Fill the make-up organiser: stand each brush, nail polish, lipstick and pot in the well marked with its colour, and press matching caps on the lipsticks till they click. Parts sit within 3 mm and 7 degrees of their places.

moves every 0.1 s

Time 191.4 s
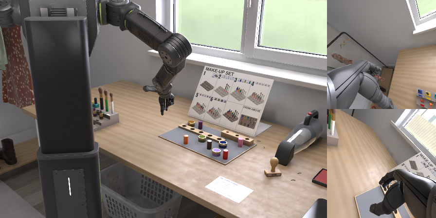C521 R506651636499600499523501597050t513507605i520571605m506570605r492534555l482533550e511562553 L382539710500600500512500401081t513510603i518411604m503410605r489410602l476412586e319488639

R563518457501512499500e469513476
R562518458501512499500e482509489
R562518457500512499500e492507497
R561518456500511499500e500505503
R558518455500510499500e507504508
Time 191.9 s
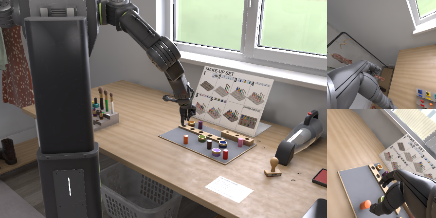C521 R530658620499600500537501593050t513507605i520571605m506570605r492534555l482533550e501564544 L382539710500600500512500401081t513510603i518411604m503410605r489410602l476412586e319488639

R556518455500510499500e512503512
R554517456500509498500e507511513
R551516458500509498500e493526511
R548515458500507499500e482539512
R544516455501507500500e483543517
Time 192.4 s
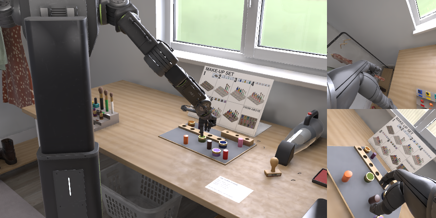C521 R550663605500600499547501589050t513507605i520571605m506570605r492534555l482533550e498569545 L382539710500600500512500401081t513510603i518411604m503410605r489410602l476412586e319488639

R537517456501505500500e493536523
R529517460501504500500
R519514470
R510509482
R503505491
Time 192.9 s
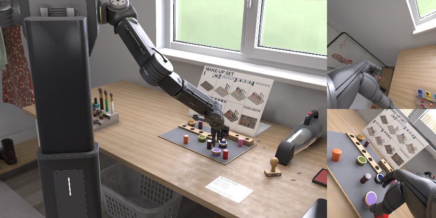C521 R562669591500600500551500586050t513507605i520571605m506570605r492534555l482533550e494579551 L382539710500600500512500401081t513510603i518411604m503410605r489410602l476412586e319488639

hold
hold
hold
hold
R499512499
R499523499
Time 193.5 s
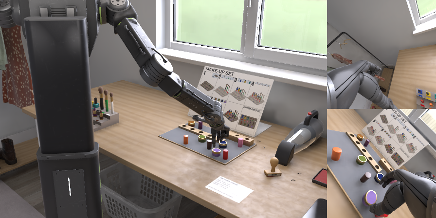C521 R562669591500600500551500586050t513507605i520571605m506570605r492534555l482533550e494580551 L382539710500600500512500401081t513510603i518411604m503410605r489410602l476412586e319488639

R499530499
R499529499
R498521499
hold
R498505499
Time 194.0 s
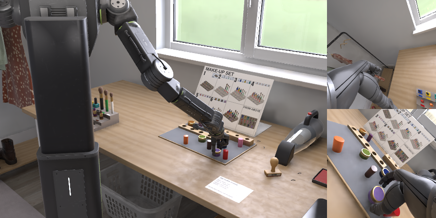C521 R562679591500600500551500586050t513507605i520571605m506570605r492534555l482533550e495587560 L382539710500600500512500401081t513510603i518411604m503410605r489410602l476412586e319488639

R498502499
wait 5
R498500500
hold
hold
R498500499
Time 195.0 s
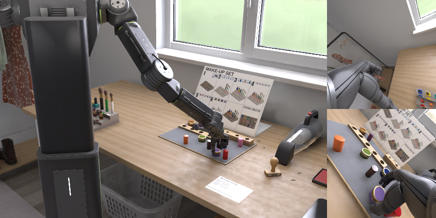C521 R562679591500600500551500586050t513507605i520571605m506570605r492534555l482533550e495587561 L382539710500600500512500401081t513510603i518411604m503410605r489410602l476412586e319488639

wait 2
R498501499t500503500i500497500m500497500
Rt500505500i500495500m500495500
Ri500495500m500495500
R498501499t500504500i500495500m500495500
Rt500504500i500495500m500495500
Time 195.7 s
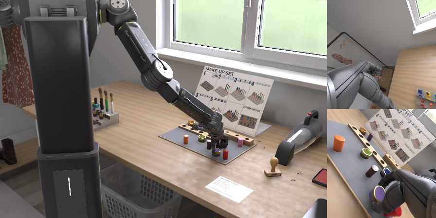C521 R562679591500600500551500586040t513512605i520565605m506565605r492534555l482533550e495587561 L382539710500600500512500401081t513510603i518411604m503410605r489410602l476412586e319488639

Rt500504500i500495500m500495500
Rt500504500i500495500m500494500
Rt500505500i500495500m500499500
Rt500501500i500499500m500499500
Rt500506499i500498500m499497499r500500499l500500499
Rt501510498i499496499m499494498r500500497l500500498
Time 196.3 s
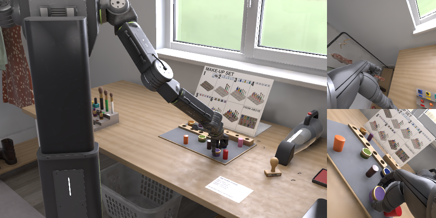C521 R561679591500600500551500586034t513514605i520561606m506561606r492534555l482533550e495587561 L382539710500600500512500401081t513510603i518411604m503410605r489410602l476412586e319488639

Rl501500498
Rt500510498i500494499m500493498l501500498
Rr500500498l501501498
R499498499r500500498
R497489499m500494499r500500498l500500498
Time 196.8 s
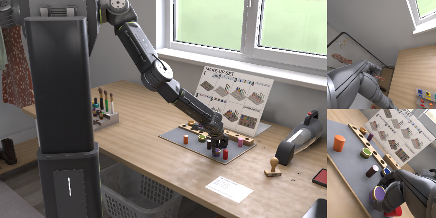C521 R562679591500600500551500586032t513515604i520559605m505560605r492534552l483534547e495587561 L382539710500600500512500401081t513510603i518411604m503410605r489410602l476412586e319488639

R494479501500499500500
R483469507500496500500i499496499r500500498l500500498
R470463514500492500500
R454464520500488500500t501512498i499495499m500494498r500500498l500501498
R443468526501485501500r500501498e494471470
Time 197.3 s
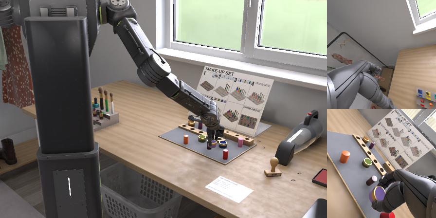C521 R557670593501600499547501588032t512515604i520560605m505560606r492534549l482534544e492578548 L382539710500600500512500401081t513510603i518411604m503410605r489410602l476412586e319488639

R436475529501483501500e486484478
R433479531501481501500l500501499e479497486
R433483531501480501500e481502491
R432486531501479501500
R432489531501478501500r499501499
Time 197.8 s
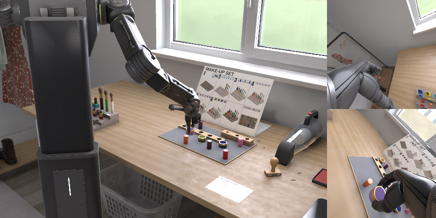C521 R531660607501600499523501597032t513515604i520560605m505560606r492535547l482535543e482573539 L381539710500600500512500401081t513510603i518411604m503410605r489410602l476412586e319488639

R432491532501477501500e506498501
R432493532501476501500e510500505
R431494532501475501500
R431496532501475501500
R431497532501475501500
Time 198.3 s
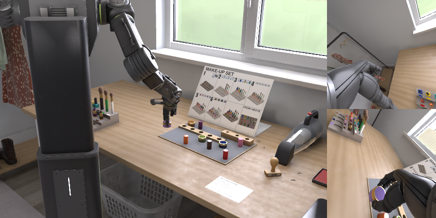C521 R505657619501600500492501600032t513515604i520560605m505560606r491536547l482535543e481572538 L382539710500600500512500401081t513510603i518411604m503410605r489410602l476412586e319488640

R431498532500475501500
R431499532500474500500
R431500532500474500500e506532528
R432502532500474500500e505535532
R431503532500475501500e504537537
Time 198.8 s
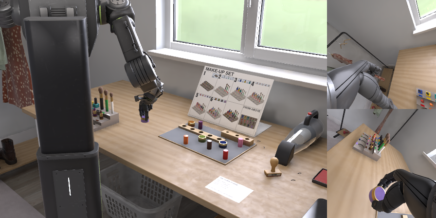C521 R479656632501600500460501592032t513515604i520559605m505560606r491536547l482535543e481580543 L382539710500600500512500401081t513510603i518411604m503410605r489410602l476412586e319488639

R432504533500475501500e504539542
R431505533500475501500
R432507532500476500500
R432508532500477500500
R432510532501477500500e491538557
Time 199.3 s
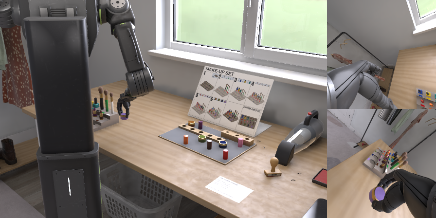C521 R455658644500600500435500576032t513515604i520559605m505560606r491536547l482535543e479593557 L382539710500600500512500401081t513510603i518411604m503410605r489410602l476412586e319488639

R432512533501478500500
R432514533500479500500e490532566
R433517532500481500500e493528570
R434520531500482500500e490524571
R439524529500484500500e491519571
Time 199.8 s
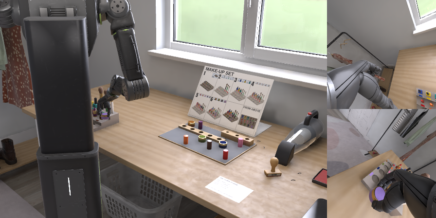C521 R427664658500600500416500554032t513515604i520559605m505560606r491536547l482535543e473605578 L381539710500600500512500401081t513510603i518411604m503410605r489410602l476412586e319488639

R444526527500487500500e490514569
R455527522500491500500e490509559
R466527516e492505548
R480520509
R490512504
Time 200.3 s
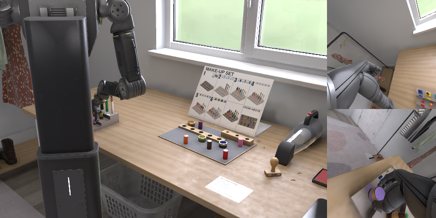C521 R411673666500600499410501544032t513515604i520559605m505560606r491536547l482535543e469609596 L381539710500600500512500401081t513510603i518411604m503410605r489410602l476412586e319488639

R496505501
hold
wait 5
R500501498
hold
hold
